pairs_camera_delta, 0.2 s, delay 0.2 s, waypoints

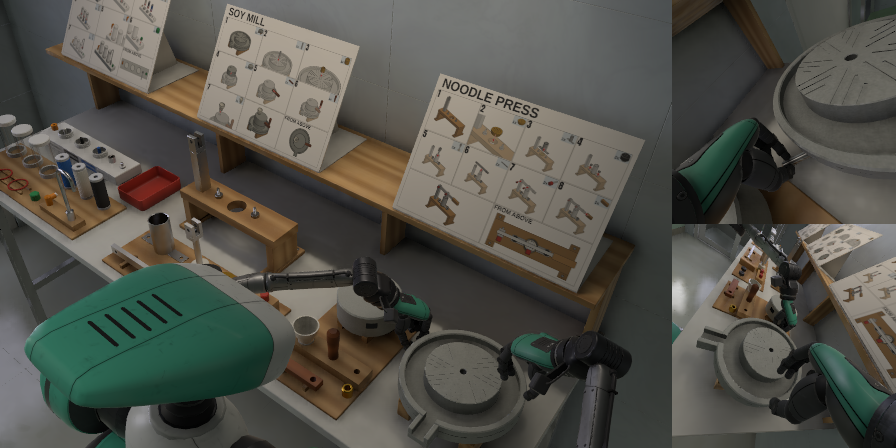R 325 284 1151, -3 74 67, -51 -59 63, 36, tips 15 21 125, 23 72 126, 6 73 125, -10 40 66, -21 39 59. L 168 260 1409, 2 84 53, -96 17 -22, 0, tips 15 -35 124, 16 -57 126, 6 -44 66, -9 -40 58, -21 -39 53. Base. Camera 1120, 0 -78 -63

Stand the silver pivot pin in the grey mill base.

R: position x=+0 y=+0 z=+0 grip=-1 thumb thumb_x=+0 thumb_y=+0 thumb_z=+0 index index_x=+0 index_y=+0 index_z=+0 middle middle_x=+0 middle_y=-1 middle_z=+0 ring ring_x=+0 ring_y=+0 ring_z=+0 little little_x=+0 little_y=+0 little_z=+0 | L: position x=+0 y=+0 z=+0 rotation rx=+0.0 ry=+0.3 rz=-0.4 grip=-1 thumb thumb_x=+1 thumb_y=-9 thumb_z=-3 index index_x=+1 index_y=+9 index_z=-3 middle middle_x=+0 middle_y=+0 middle_z=-2 ring ring_x=-1 ring_y=-1 ring_z=-2 little little_x=+0 little_y=-1 little_z=-1 | base forward=+0 left=+0 turn_left=+0.0
